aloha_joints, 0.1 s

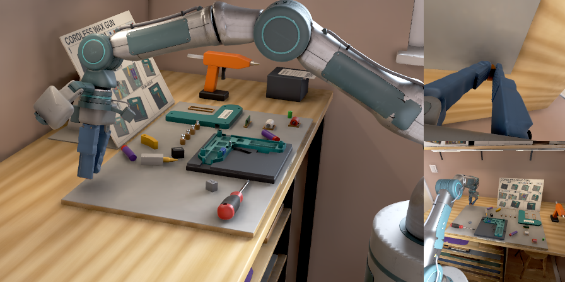R joints -2 54 54 17 70 2, 761 95 50, 3 27 -96, 9 96 27, 9. Torso joints 116. Base. Camera 201 1349 628, 22 -91 -35, -97 -25 5
[-0.037, 0.941, 0.942, 0.293, 1.230, 0.033, 0.10, 0.116, 0.000, 0.000, 0.000]

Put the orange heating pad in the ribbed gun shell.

[-0.014, 0.882, 0.978, 0.268, 1.282, -0.113, 0.00, 0.116, 0.000, 0.000, 0.000]
